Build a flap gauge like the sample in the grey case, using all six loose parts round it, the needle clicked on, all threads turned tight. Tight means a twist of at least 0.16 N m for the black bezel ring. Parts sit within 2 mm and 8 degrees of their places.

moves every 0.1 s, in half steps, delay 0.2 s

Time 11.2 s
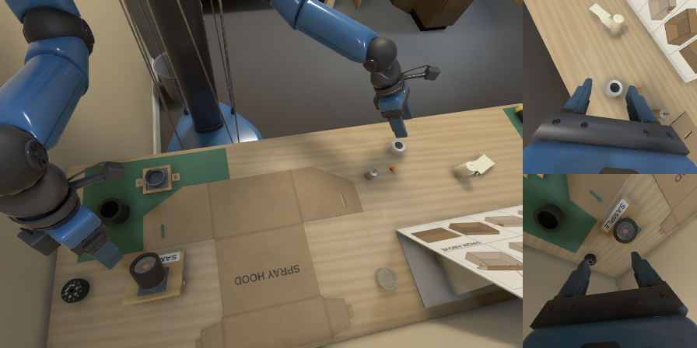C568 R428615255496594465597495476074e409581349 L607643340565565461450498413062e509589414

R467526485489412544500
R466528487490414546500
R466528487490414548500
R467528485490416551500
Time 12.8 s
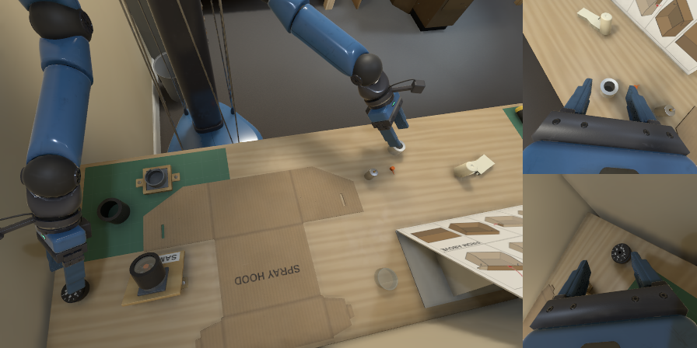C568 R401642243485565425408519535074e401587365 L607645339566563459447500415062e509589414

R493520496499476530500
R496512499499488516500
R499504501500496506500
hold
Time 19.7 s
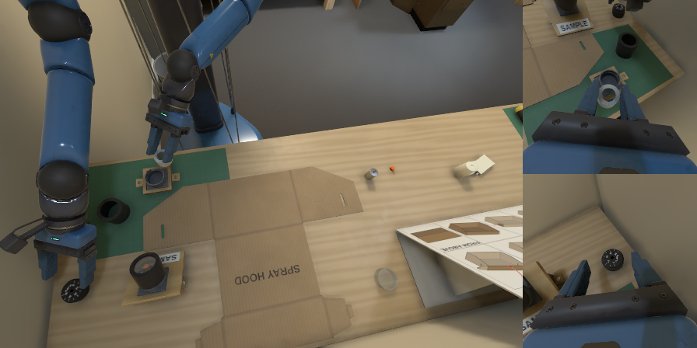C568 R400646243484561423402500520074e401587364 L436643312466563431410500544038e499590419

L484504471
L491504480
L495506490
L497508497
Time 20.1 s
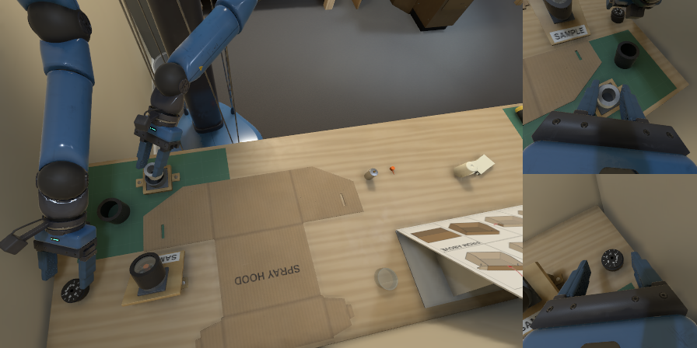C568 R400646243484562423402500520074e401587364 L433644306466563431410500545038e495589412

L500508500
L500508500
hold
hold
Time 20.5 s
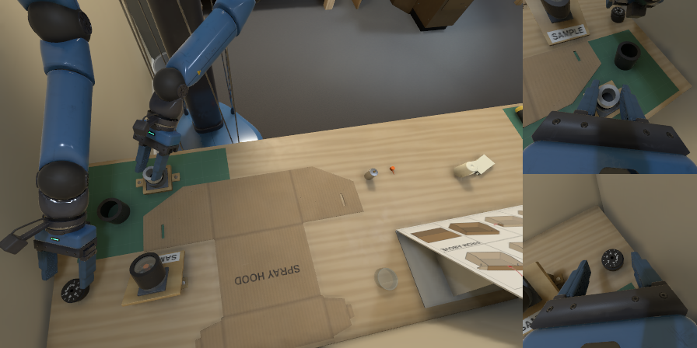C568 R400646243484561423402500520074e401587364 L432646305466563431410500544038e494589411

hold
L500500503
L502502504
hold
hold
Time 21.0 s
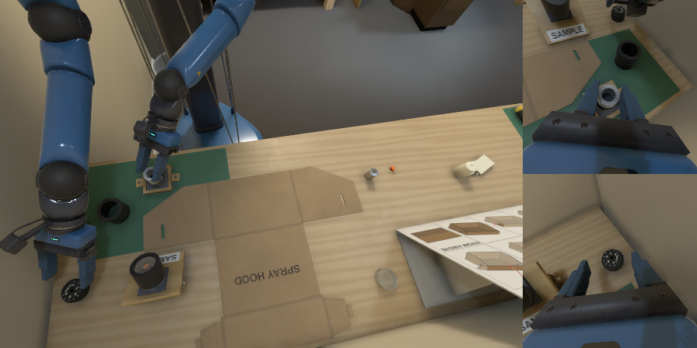C568 R400646243484561423402500520074e401587364 L432646305466563431410500545038e494589411

hold
hold
L500498500499500501500
hold
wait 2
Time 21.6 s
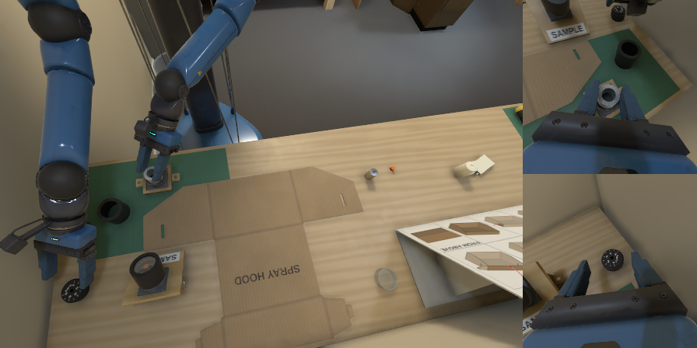C568 R400646243484561423402500520074e401587364 L432646305465563430410500545038e494589411

L500502500
hold
L500504500
hold
hold
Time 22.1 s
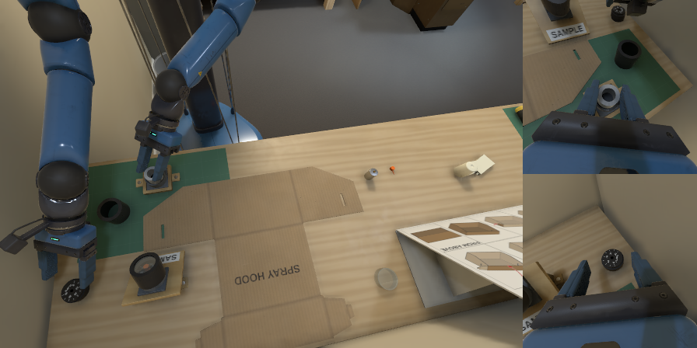C568 R400646243484561423402500520074e401587364 L432647305465563430410500545038e494589411

L500500500
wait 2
L500506500
L500514500
L500514500
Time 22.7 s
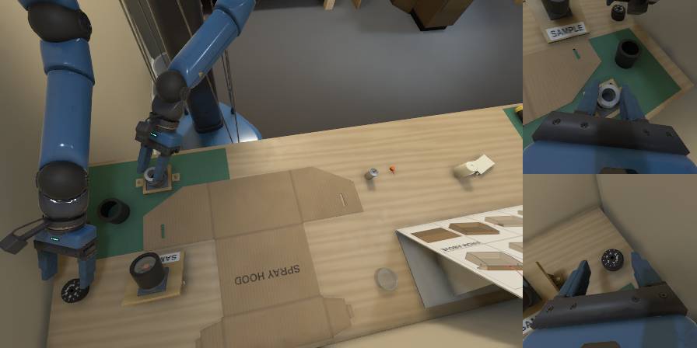C568 R400646243484561423402500520074e401587364 L432647305465563430410500545038e494589411

L501510501
hold
hold
L500502500500500500510
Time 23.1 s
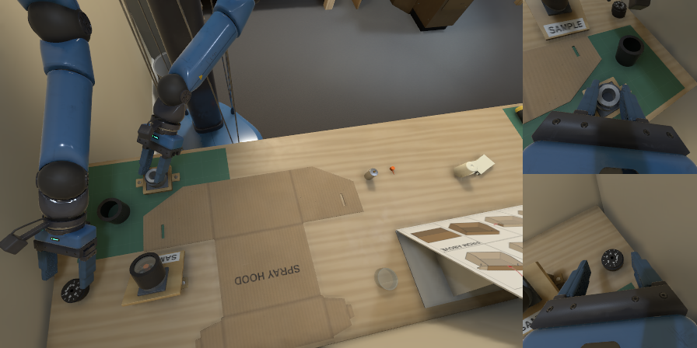C568 R400646243484561423402500520074e401587364 L432650305465563430410500545038e494589411

hold
hold
hold
hold
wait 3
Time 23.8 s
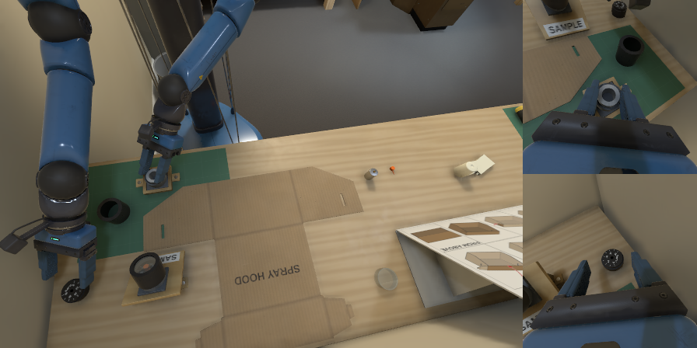C568 R400646243484561423402500520074e401587364 L432650305465563430410500545046e494589410

L500498500
L500488500
L504478501
L527470503501494499500
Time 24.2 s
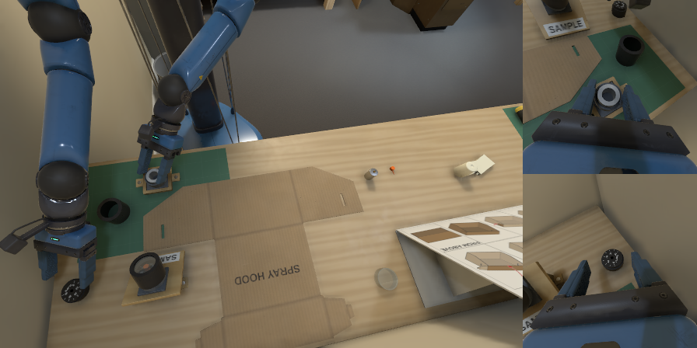C568 R400646243484561423402500520074e401587364 L432649305465563430410500545048e494589411

L557468504504486498500
L592474504506478500500
L619486508508472500497
L629492509508468500500
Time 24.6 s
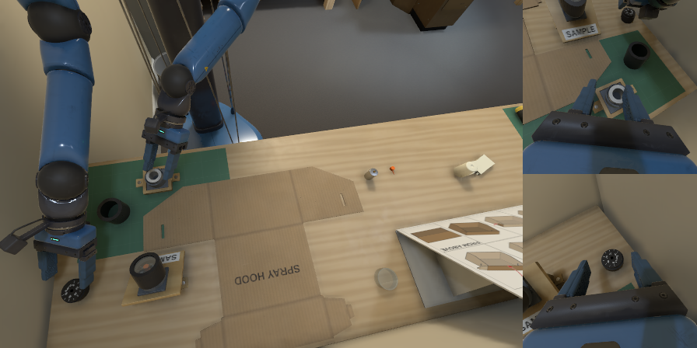C568 R400646243484561423402500520074e401587364 L445643306473565429407499536048e498590417

L630494507507466498500
L633496507506466497500
L632498509506466497500
L632496509506466497500
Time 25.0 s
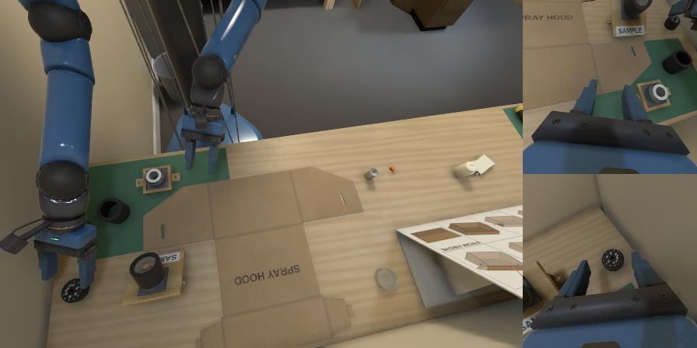C568 R400646243484561423402500520074e401587364 L477641308492570429400498509045e502590426

L632496509503464497500
L633496510501464496500
L633496510501466496500
L633494507500466497500
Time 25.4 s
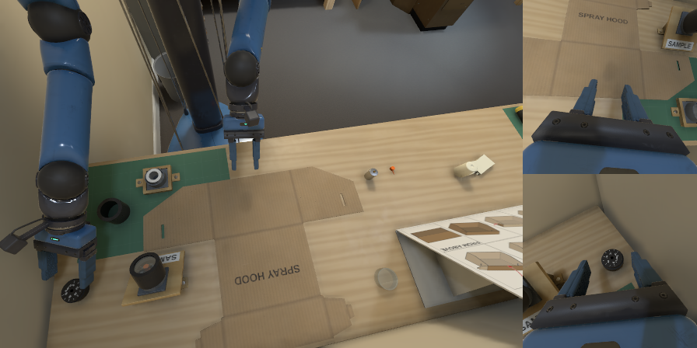C568 R400646243484561423402500520074e401587364 L502641310509571430401499486045e501590430

L635496509500466497500
L633494510498464496500
L633494510496464496500
L633494510496466496500
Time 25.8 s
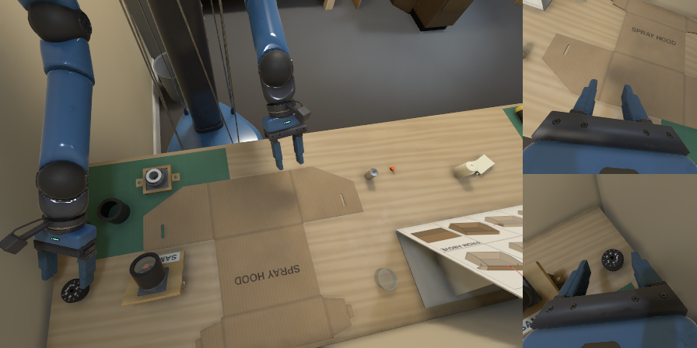C568 R400646243484561423402500520074e401587364 L531640313527571435408501462045e499590429

L633494510494466495500
L632494512494466495500
L630494510494468495500
L615498509494470495500
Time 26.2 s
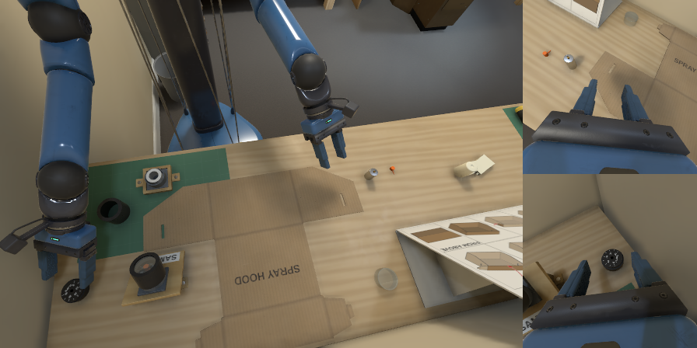C568 R400646243484561423402500520074e401587364 L564638316547567442422501438045e500590422

L596504508494474495500
L568510506496484496500
L541512503497490497500
L518508501
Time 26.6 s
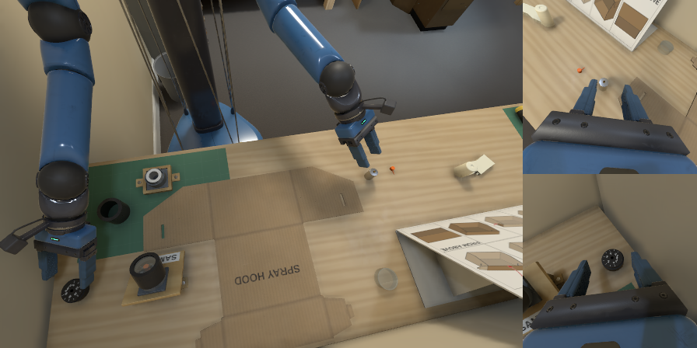C568 R400646243484562423402500520074e401587364 L582640317557564448433500426045e505590414

hold
hold
hold
hold
hold
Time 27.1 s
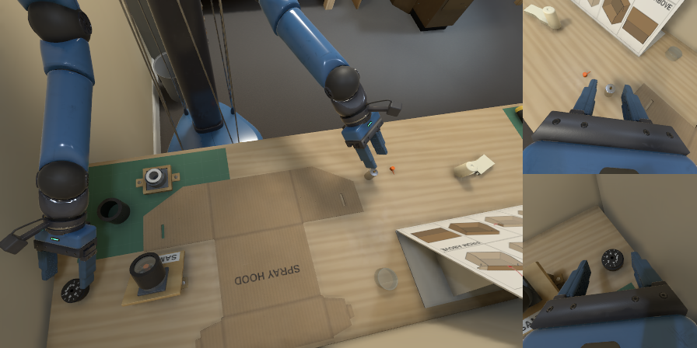C568 R400646243484561423402500520074e401587364 L583641317558563449434500425045e506590413

L508508491
L515516481
L519522474
L518530475
L511530486
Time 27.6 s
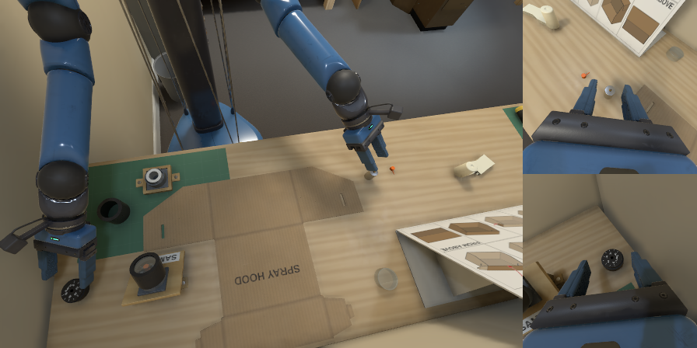C568 R400646243484561423402500520074e401587364 L586643315558563449434500425045e509589409

L504526496
L500520500
L499510501
hold
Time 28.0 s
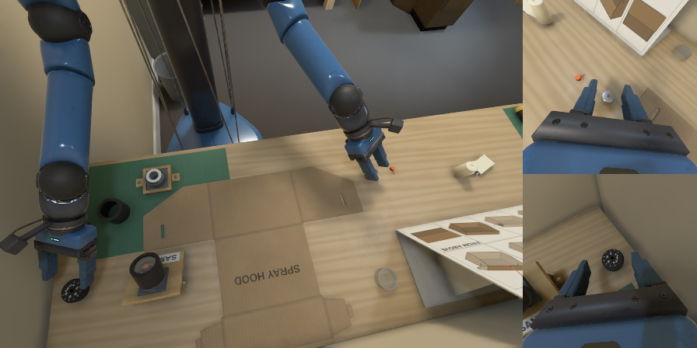C568 R400646243484562423402500520074e401587364 L588650312558563449434500425045e511588405

L500502500
L500502500500500500460
L500500500500500500460
L500498500500500500460
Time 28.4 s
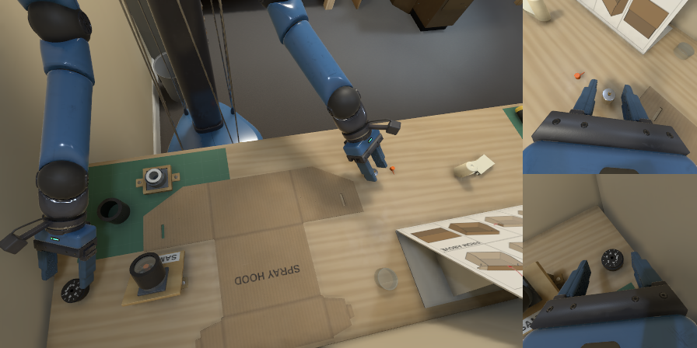C568 R400646243484561423402500520074e401587364 L588651312558563449434500425045e511588405

L500498500
hold
L500500500500500500467
hold
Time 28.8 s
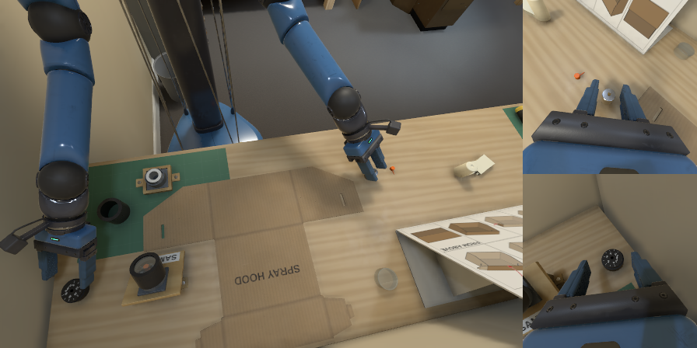C568 R400646243484561423402500520074e401587364 L588650312558563449434500425025e511588405

hold
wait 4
L494482500
L483462501500502500500
L456454500501508501500
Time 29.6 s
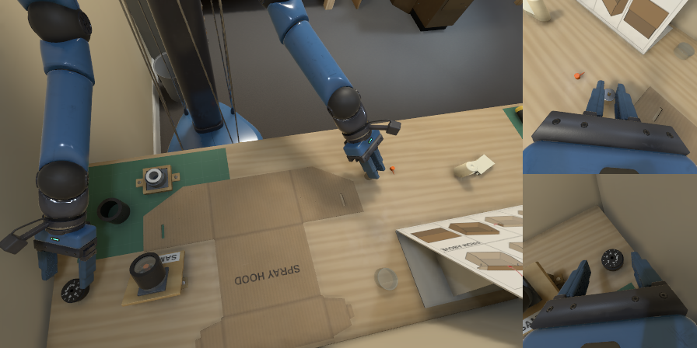C568 R400646243484561423402500520074e401587364 L588650312558563449434500425022e511588406

L426460502503516503500
L401474503503522503500
L385488502503524503500
L381498501501526501500
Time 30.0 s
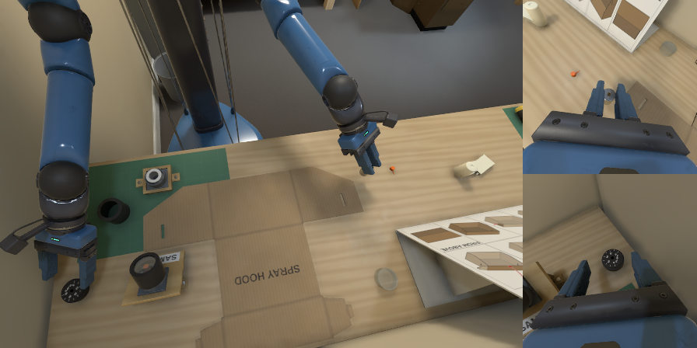C568 R400646243484561423402500520074e401587364 L576641312553565445428500431022e504590414

L381504501501526501500
L380502499500528503500
L378498501500528503500
L378496501501530501500
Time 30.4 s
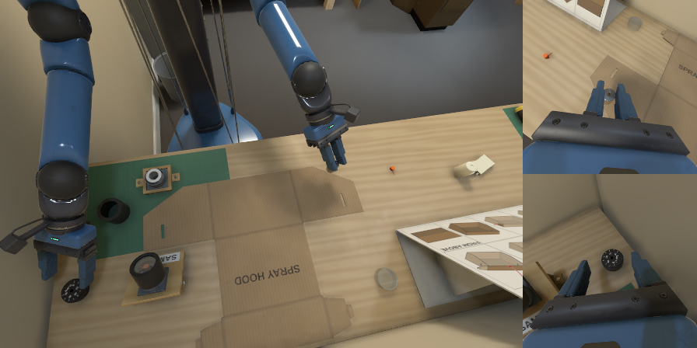C568 R400646243484561423402500520074e401587364 L546641312539567436414500448022e499590425

L377494499501530501500
L377492499500532503500
L377490499500532503500
L377488499500532500500
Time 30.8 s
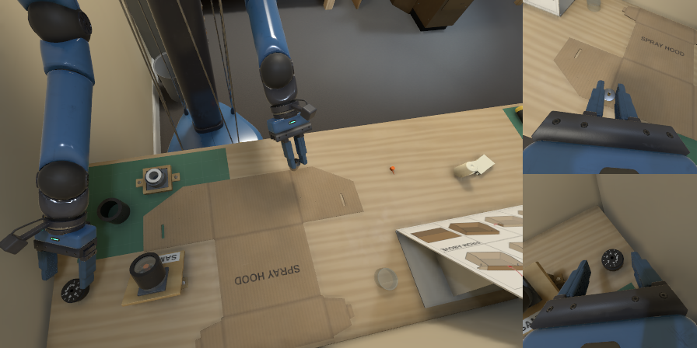C568 R400646243484561423402500520074e401587364 L523640312526567431406501465022e500589432

L377488499500534500500
L377490502499534501500
L377492505499536501500
L376494507499536501500
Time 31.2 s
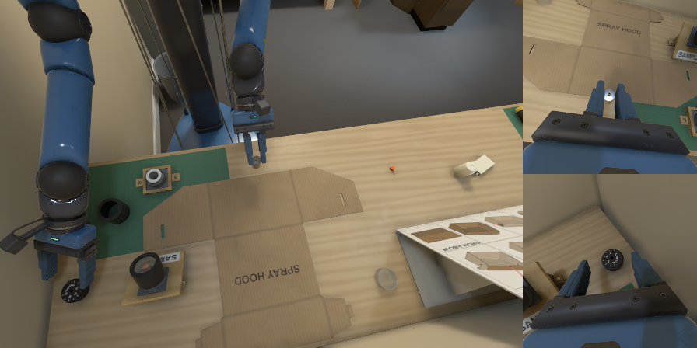C568 R400646243484561423402500520074e401587364 L492637312506567426400501492022e503589434

L374496508496536502500
L374500511496536502500
L377502511497536503500
L389504510497534503500
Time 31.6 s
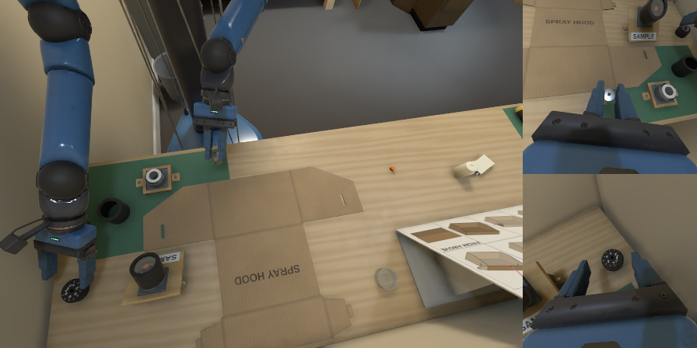C568 R400646243484561423402500520074e401587364 L469636314489566426401501515022e505590431

L404504511496530502500
L422504509496524502500
L439506506499518501500
L461508504499512501500
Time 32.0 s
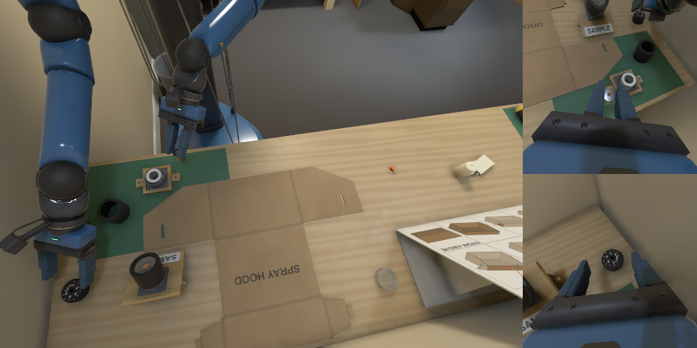C568 R400646243484562423402500520074e401587364 L446637317471564429407501538022e503590426

L480508503
L490504502
hold
hold
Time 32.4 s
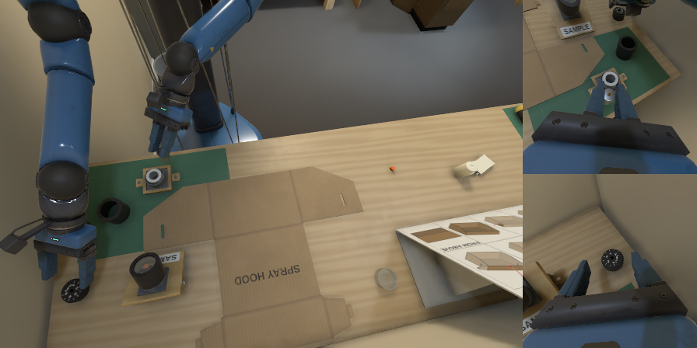C568 R400646243484561423402500520074e401587364 L439639317466563430410500544022e502590424

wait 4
L495500490
L491500480
L486500471
L482500464
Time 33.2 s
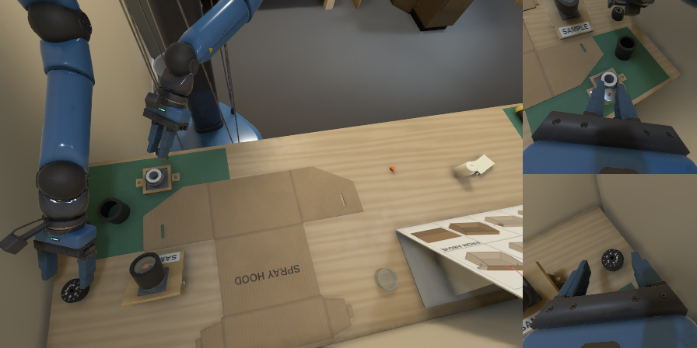C568 R400646243484561423402500520074e401587364 L438639316466563430410500544022e501590422

L480500462
L482502467
L487504476
L494504486
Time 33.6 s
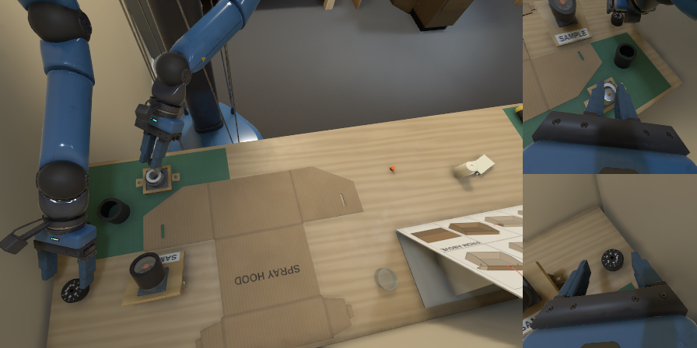C568 R400646243484562423402500520074e401587364 L433639307466563430410500544022e496590414

L498504493
hold
L500500500
hold
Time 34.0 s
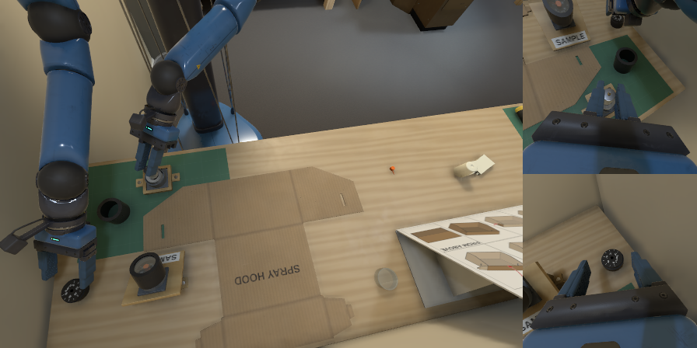C568 R400646243484561423402500520074e401587364 L432640305466563430410500544022e495590412

hold
L499500501
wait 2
L501500501
hold
L500500500
hold
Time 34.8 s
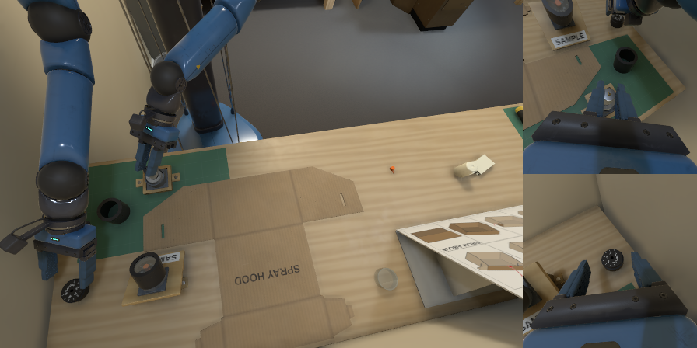C568 R400646243484561423402500520074e401587364 L432641305466563430410500544022e495590412

L500500500
L500502500
L500504500
L500504500
hold
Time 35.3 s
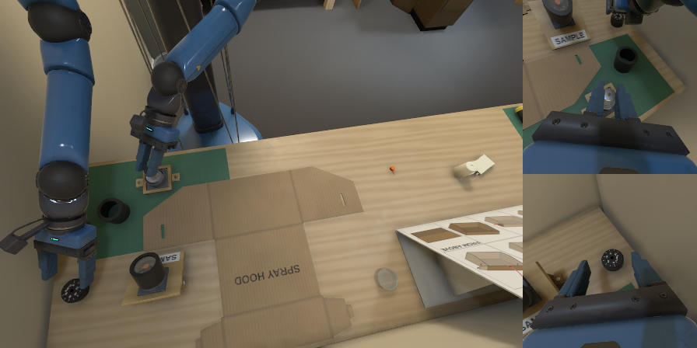C568 R400646243484561423402500520074e401587364 L432641305466563430410500544022e495589412

hold
hold
L500510500
L500520500
L501524501
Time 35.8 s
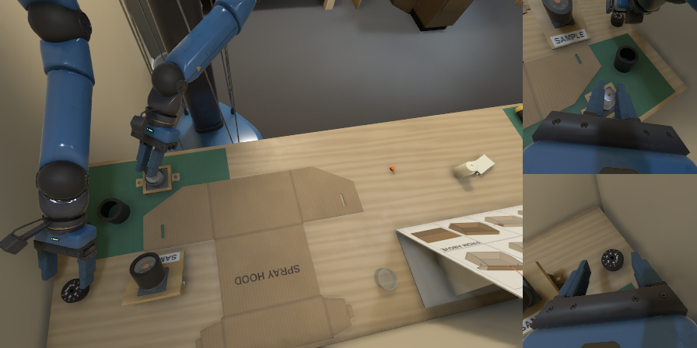C568 R400646243484561423402500520074e401587364 L432643305466563430410500544022e495589412

L501522501
L500516500
L499510501
hold
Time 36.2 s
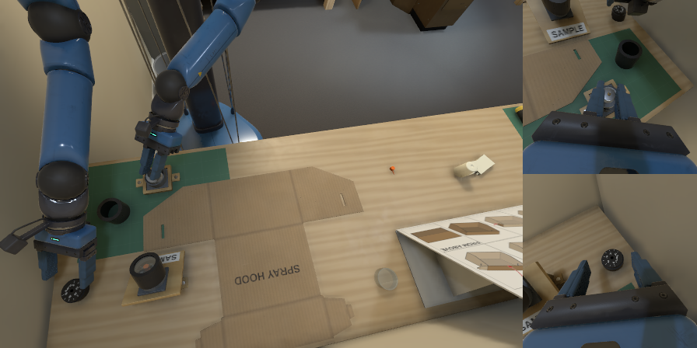C568 R400646243484561423402500520074e401587364 L432647305466563430410500544022e494589411

L501502501
hold
hold
L500502500500500500510
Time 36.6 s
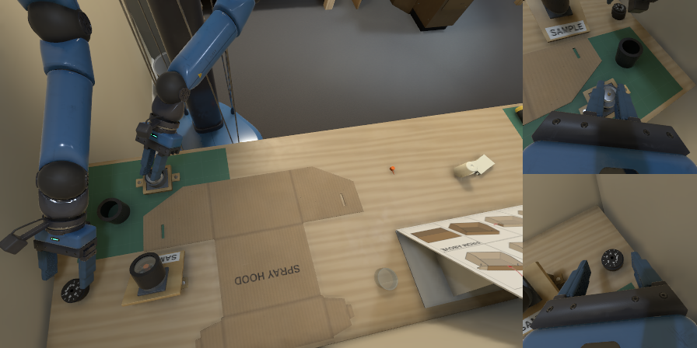C568 R400646243484561423402500520074e401587364 L432648305466563430410500544022e494589411

hold
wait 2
L500500500
hold
R499500499 L500496500
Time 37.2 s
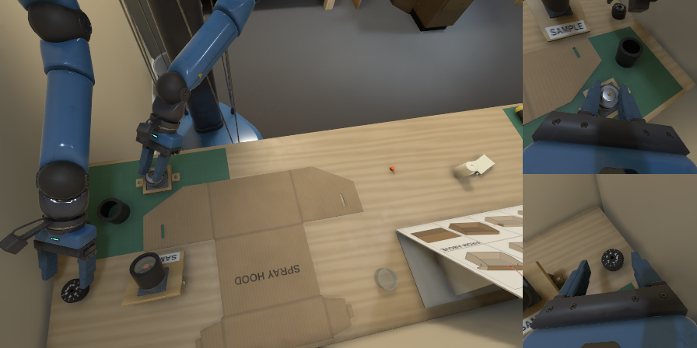C568 R400646243484562423402500520074e401587364 L432648305466563430410500544032e494589411

R497508489 L500488500
R494516478 L503476503501498501500
R489522468497500500500 L522470512509492508500
R489528465 L545470523517482516500
R494528475 L572476537529466525500
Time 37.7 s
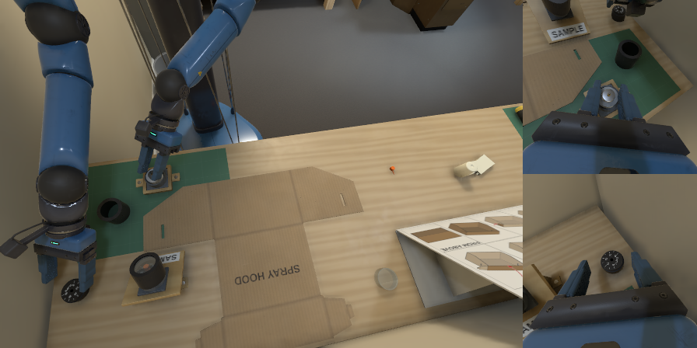C568 R398649238484561422402500520074e401585358 L434644306466564431409497542032e496590413

R497526489 L592484551538454533500
R500518497 L601492556541448536500
R501510501500500500460 L602496558542446534500
R501504501500500500460 L602496558542444531500
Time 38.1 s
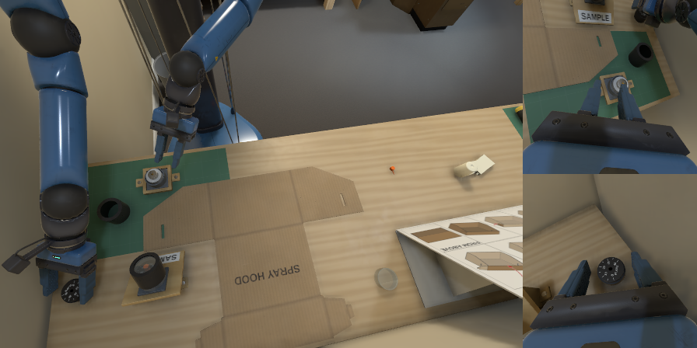C568 R397655234484561422402500520074e401583351 L450640315470572438405472513032e502590425

R499502501500500500460 L604498556541440530500
L604498556538438527500
L604498556538436524500
R500500500500500500460 L605498558537436522500
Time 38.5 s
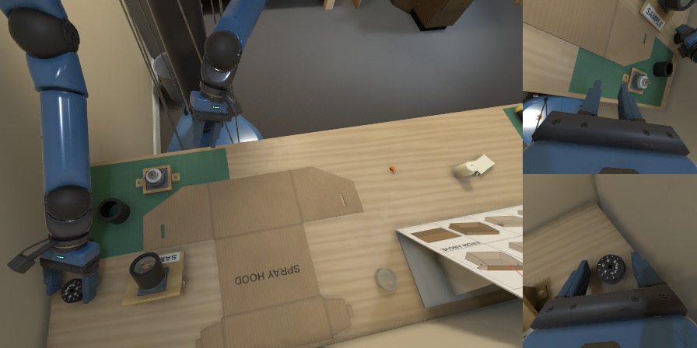C568 R398655234484560422402500520064e401583351 L476639329476584452424453456032e503589437

R501500501500500500460 L606498559536434520500
R501500501500500500490 L605498558534432516500
R500500500500500500490 L605496558534432513500
R499500499500502500490 L606496556531430510500
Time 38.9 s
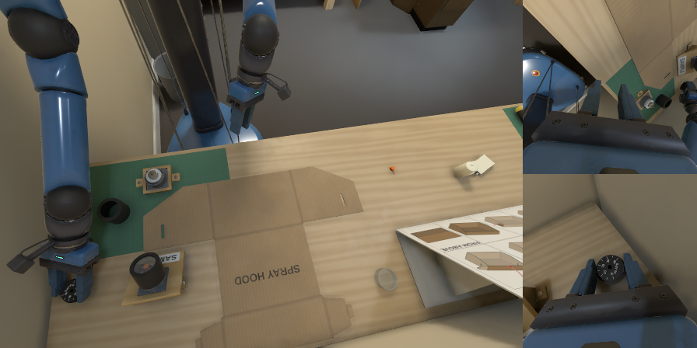C568 R398655234484560422402500520049e401583351 L496638341481591463458459419032e498588442

L606496556531428508500
R500500500500500500500 L606496556531428505500
L608496558528428502500
L606496559527426501500
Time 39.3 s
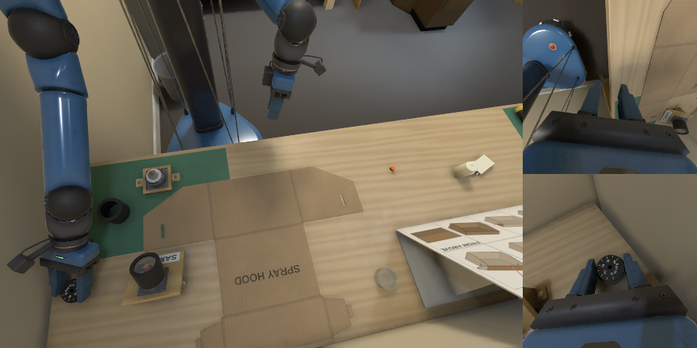C568 R398655234484560422402500520049e401582351 L518637354489597478510479403032e492588438

L605496558527428498500
L594496552521436495500
L578496543517446494500
L559496531514462494500
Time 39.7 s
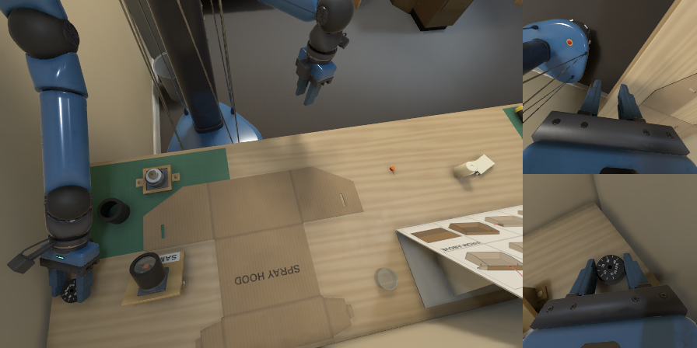C568 R398655234484560422402500520049e401582351 L541636366496600492559496420032e493589430

L539498520510478495500
L520498511506490497500
hold
hold
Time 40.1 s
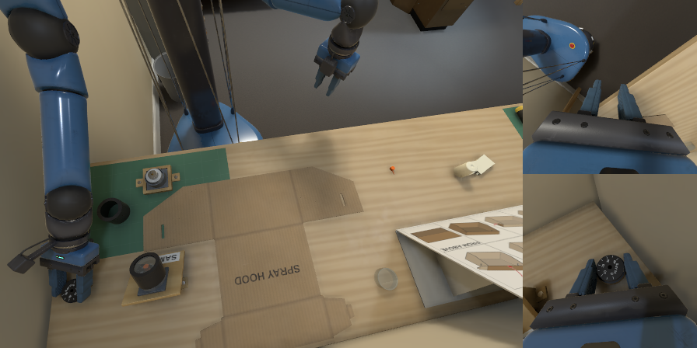C568 R398655234484560422402500520049e401582351 L552635372499600500577500436032e495590427

hold
R500482503
R503460508
R515446525500506500500
